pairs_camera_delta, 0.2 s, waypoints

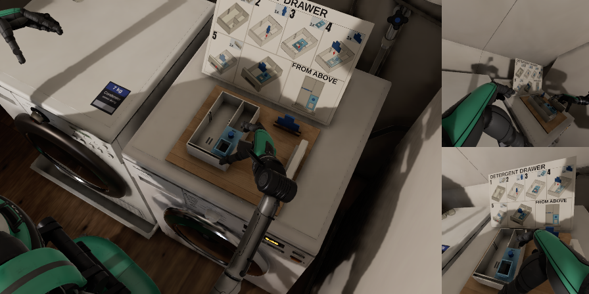R 36 -9 982, -62 1 79, 51 -76 41, 96, tips 15 -11 123, 22 105 124, 6 100 126, -10 40 66, -22 39 59. L -450 -257 983, 72 69 11, -65 72 -23, 96, tips 15 12 123, 21 -106 124, 4 -106 125, -13 -107 122, -28 -104 102. Base. Camera 978, -2 -48 -88

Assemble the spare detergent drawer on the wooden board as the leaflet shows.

R: thumb thumb_x=+0 thumb_y=+0 thumb_z=+0 index index_x=+1 index_y=+1 index_z=+0 middle middle_x=+1 middle_y=+6 middle_z=-1 ring ring_x=+0 ring_y=+0 ring_z=+0 little little_x=+0 little_y=+0 little_z=+0 | L: thumb thumb_x=+0 thumb_y=+0 thumb_z=+0 index index_x=+0 index_y=+0 index_z=+0 middle middle_x=+0 middle_y=+0 middle_z=+0
